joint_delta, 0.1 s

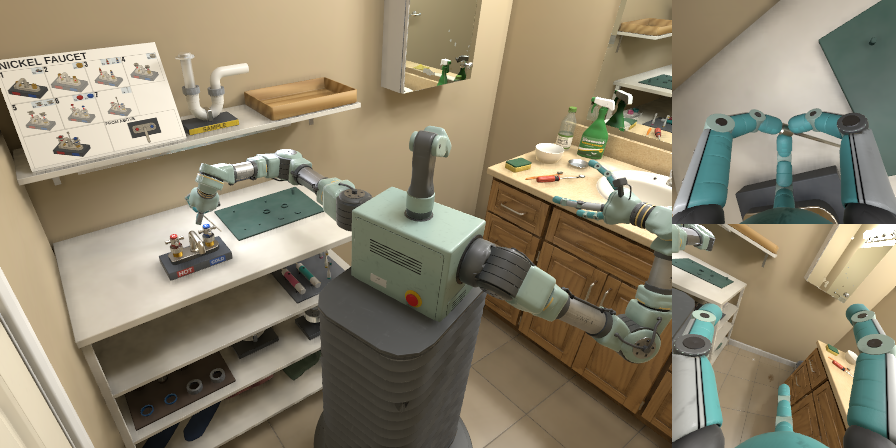R joints 41 46 19 116 -91 101 -133, 398 -250 293, 29 95 -9, 95 -30 -4, 142, tips 0 -82 147, 71 41 147, -71 41 147. L joints 89 72 81 107 -10 -126 39, -133 750 83, 6 60 -80, 98 -21 -8, 10, tips 0 14 132, 10 -5 132, -12 -6 132. Torso joints 248. Base. Camera -793 -466 861, 63 56 -54, 66 -75 -1

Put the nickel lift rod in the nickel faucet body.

L496496503508499505493490t500496497i497502498m505504497 B500500500
